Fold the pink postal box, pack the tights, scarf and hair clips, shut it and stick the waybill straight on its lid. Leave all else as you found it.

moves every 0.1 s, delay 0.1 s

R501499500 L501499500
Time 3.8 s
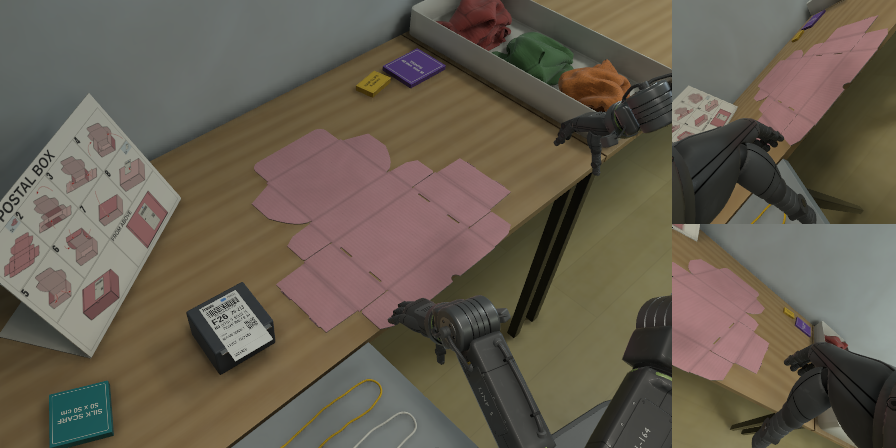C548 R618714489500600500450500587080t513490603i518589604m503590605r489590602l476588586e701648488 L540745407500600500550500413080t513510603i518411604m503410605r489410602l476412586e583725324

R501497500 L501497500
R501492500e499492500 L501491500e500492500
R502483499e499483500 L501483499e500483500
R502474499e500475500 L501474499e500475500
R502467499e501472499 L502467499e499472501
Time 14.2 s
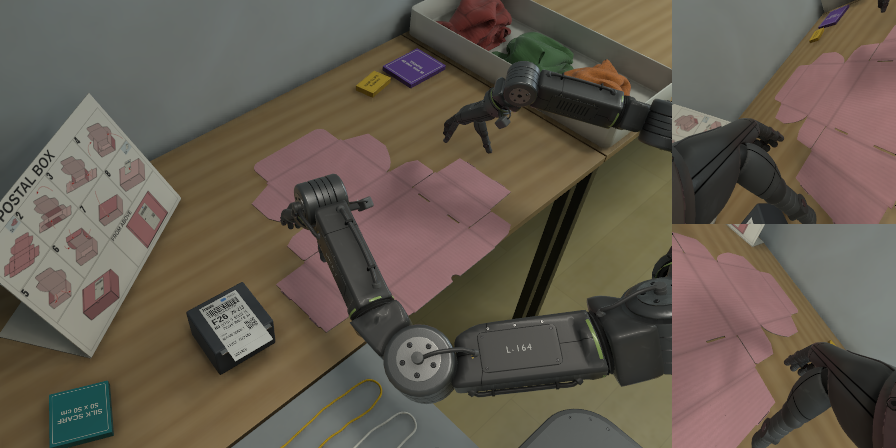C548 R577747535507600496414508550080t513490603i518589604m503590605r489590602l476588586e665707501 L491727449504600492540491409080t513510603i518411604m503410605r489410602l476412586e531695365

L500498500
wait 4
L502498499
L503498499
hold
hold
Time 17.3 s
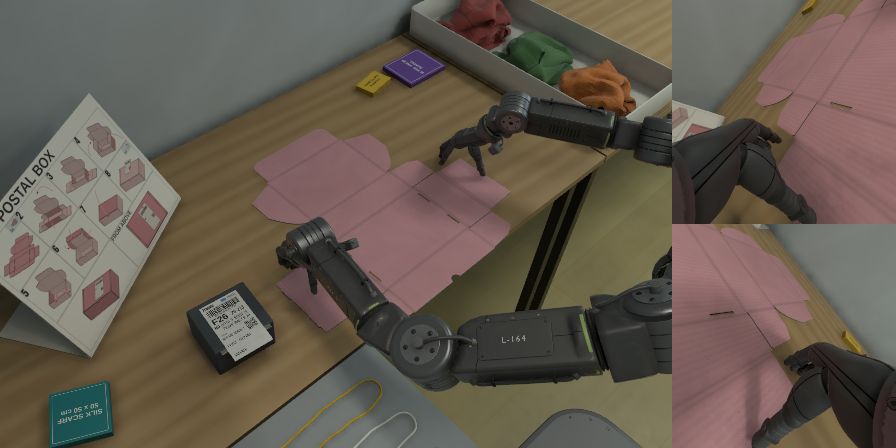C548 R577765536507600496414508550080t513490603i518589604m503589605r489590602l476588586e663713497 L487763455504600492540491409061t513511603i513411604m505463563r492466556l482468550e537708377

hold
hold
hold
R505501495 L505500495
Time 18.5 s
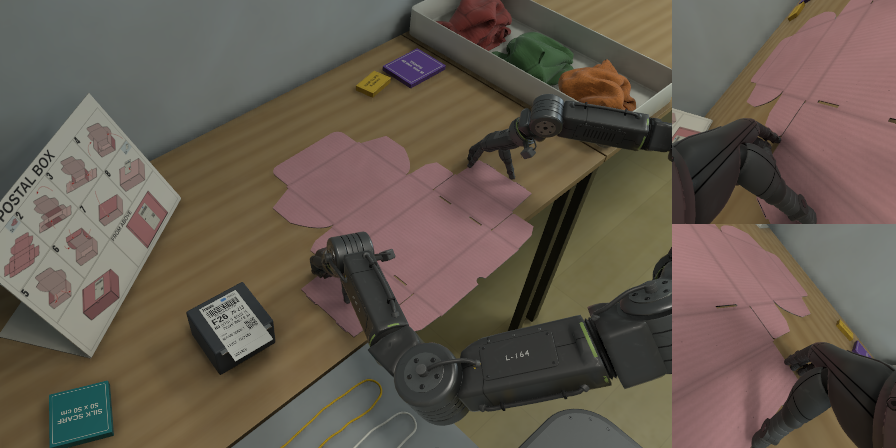C548 R598765533506600497414507551080t513490603i518590604m503591606r489590602l476588586e689716499 L507766453503600492540492409061t513511603i512411604m505463563r492466556l482468550e537711363

R554500496i500499500 L551500500500502500500
R544500493e540489499 L541500495
R531500490 L528499491
R518500491 L515500491i502500500
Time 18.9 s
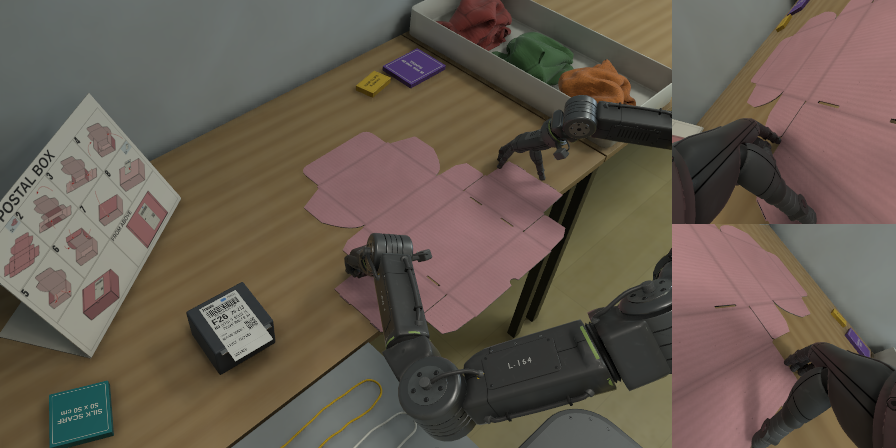C548 R614765532506600496415507551080t513490603i518589604m503589605r489590602l476588586e703713499 L522766453502600493539492408060t513511603i512412604m505463563r492466556l482468550e538713359

R508500494
R502499499 L501498499499500499500
R498496502m500499500 L498495503
R496486504 L496485505i501502500
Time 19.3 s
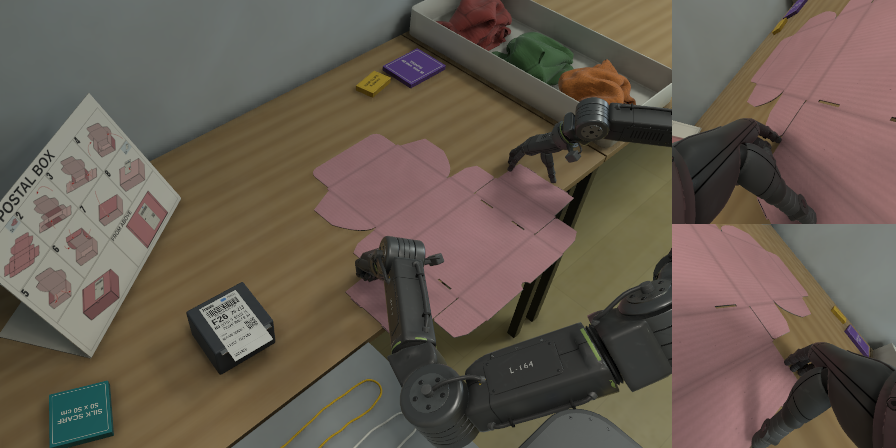C548 R616765531507600496415508551080t513490603i518589604m503588605r489590602l476588586e705712499 L524765451503600492539492408061t513511603i514411604m505463563r492466556l482468550e538713359

R496476505m500501500 L495476506i500501500
R497477504 L497477504i499499500
Rm500502500
L500494500
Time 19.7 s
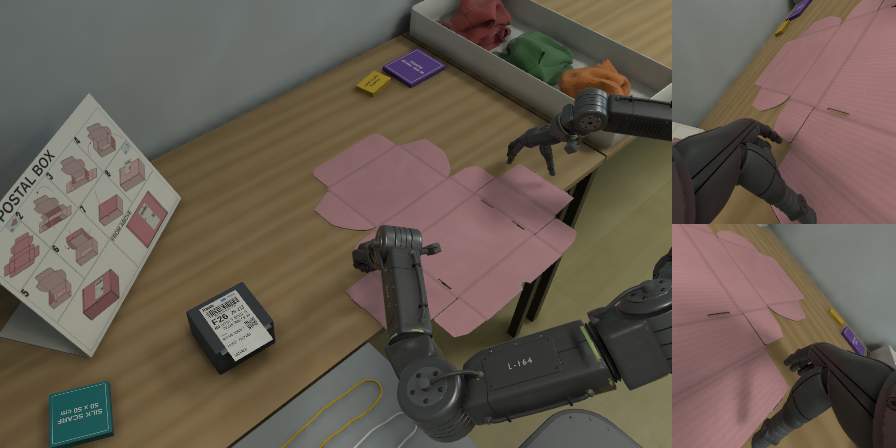C548 R615759532507600496415509551080t513489603i518589604m503589605r489590602l476588586e704710500 L523759453503600492539491408061t513511603i514411604m505463563r492466556l482468550e537711360

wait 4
R500499499
L500500499
hold
hold
R485496484500493501500 L518494491506505501500t500495501i499510499
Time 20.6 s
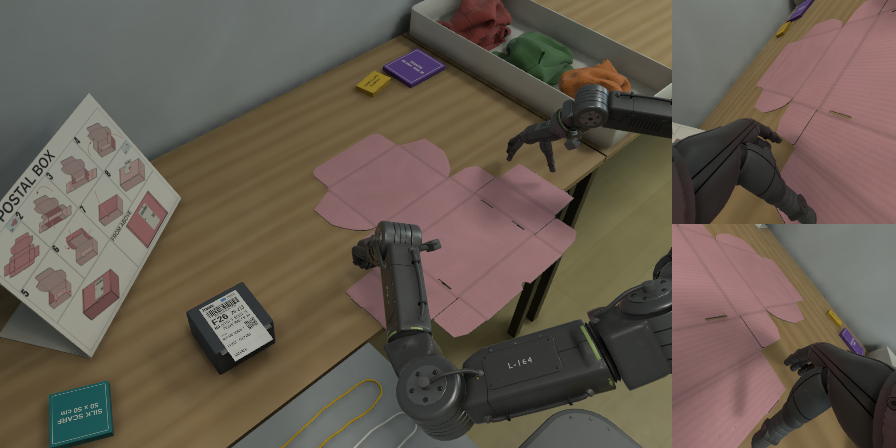C548 R615758532507600496415509551080t513489603i518589604m503590605r489590602l476588586e704710500 L523759453503600492539491408061t513511603i513411604m505463563r492466556l482468550e537711360

R470493470501485502500 L535488483511509503500t500491500i499516491
R458490458501478503500 L550484476515513504500t500489495i500516487
R455489453501475504500 L556484474515514504500t500487489i501511489e504487455
R454489453501475504500 L560488476515516503500t500488487i500503495
